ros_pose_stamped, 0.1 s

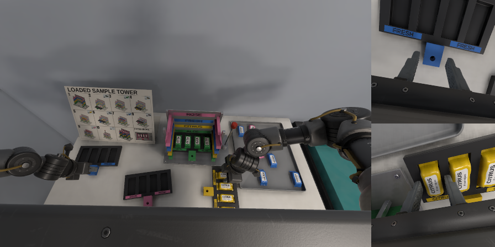R 331 -182 29, 1 14 -99, -100 3 0, 43. L 341 461 49, 26 -1 -96, 2 -100 1, 50. Base. Head 1 56. Camera 121 2 771, 56 1 -83, 2 -100 0
right_pose: {position: {x: 0.3314, y: -0.1823, z: 0.0286}, orientation: {x: -0.694, y: 0.716, z: 0.047, w: 0.052}}
right_gripper: {position: 0.0427}
left_pose: {position: {x: 0.3407, y: 0.4613, z: 0.0492}, orientation: {x: 0.991, y: 0.011, z: 0.132, w: 0.004}}
left_gripper: {position: 0.0496}
base: {forward: 0.0000, left: 0.0000, turn_left: 0.000}
head: {pan: 0.017, tilt: 0.976}

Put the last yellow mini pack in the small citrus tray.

right_pose: {position: {x: 0.3315, y: -0.1829, z: 0.0291}, orientation: {x: -0.694, y: 0.717, z: 0.048, w: 0.052}}
right_gripper: {position: 0.0439}
left_pose: {position: {x: 0.3407, y: 0.4610, z: 0.0493}, orientation: {x: 0.991, y: 0.011, z: 0.132, w: 0.004}}
